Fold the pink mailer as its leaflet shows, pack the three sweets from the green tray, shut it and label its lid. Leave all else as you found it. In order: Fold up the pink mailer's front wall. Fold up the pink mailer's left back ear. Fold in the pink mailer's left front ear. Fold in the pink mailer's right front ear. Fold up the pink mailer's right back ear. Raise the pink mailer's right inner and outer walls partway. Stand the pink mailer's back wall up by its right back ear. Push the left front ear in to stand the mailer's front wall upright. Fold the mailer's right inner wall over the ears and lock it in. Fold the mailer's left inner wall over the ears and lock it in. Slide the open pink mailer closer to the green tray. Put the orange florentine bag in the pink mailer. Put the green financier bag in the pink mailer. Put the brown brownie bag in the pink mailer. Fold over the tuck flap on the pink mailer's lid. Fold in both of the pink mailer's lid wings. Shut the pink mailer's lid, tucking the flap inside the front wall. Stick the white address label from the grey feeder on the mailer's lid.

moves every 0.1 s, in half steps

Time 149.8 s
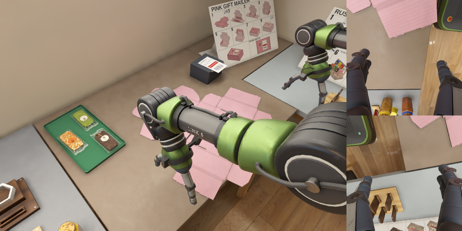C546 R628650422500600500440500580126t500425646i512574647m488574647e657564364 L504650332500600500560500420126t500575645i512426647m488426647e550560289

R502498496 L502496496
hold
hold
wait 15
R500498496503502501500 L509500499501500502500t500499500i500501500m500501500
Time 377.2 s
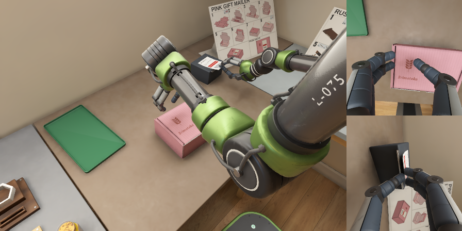C546 R559651472428526564481403517000t500495644i512507646m488507646e628580370 L498636395482598512577506564035t500527645i512475647m488474647e538580303

R508392479
R501382461t500522487
R484402434500502500500i500480490
R468436409500504500500m500482491
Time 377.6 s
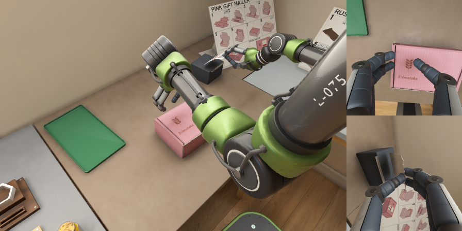C546 R559634466428526564480404517000t500495644i512506646m488507646e633581359 L498636395482598512577506564035t500527645i512475647m488474647e539580302

R454468390501506502500
R446488378501508502500
R446498373501508502500
R446500373501506502500
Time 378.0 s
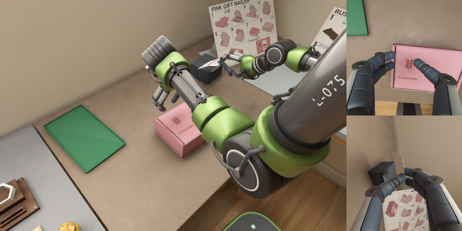C546 R551632446431526568481403518000t500495644i512506646m488507646e640581349 L498636395482598512577506564035t500527645i512475647m488474647e538580303

R447502372501506502500
R446502373501506502500
R446504373500506500500
R446502373500506500500
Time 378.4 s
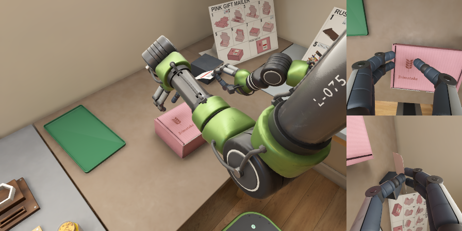C546 R542632426434526570482403518000t500495644i512506646m488507646e648580347 L498636395482598512577506564035t500527645i512475647m488474647e538580303

R445502376500506500500
R445502376501508502500
R444502374499508503500
R446502373499508503500
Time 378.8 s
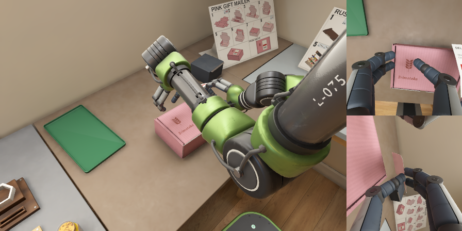C546 R533633406437525573483403519000t500495644i512506646m488507646e648580352 L498636395482598512577506564035t500527645i512475647m488474647e538580303

R456502393
R473500432
hold
hold
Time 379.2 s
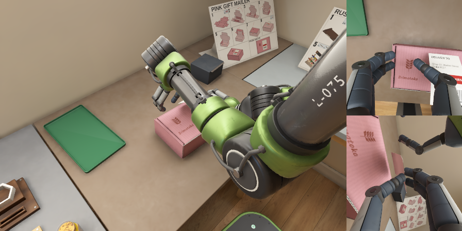C546 R529633395438525574484403520000t500495644i512506646m488507646e644581355 L498636395482598512577506564035t500527645i512475647m488474647e538580303

hold
R502498499500500500500
hold
hold
R501516497 L511498507
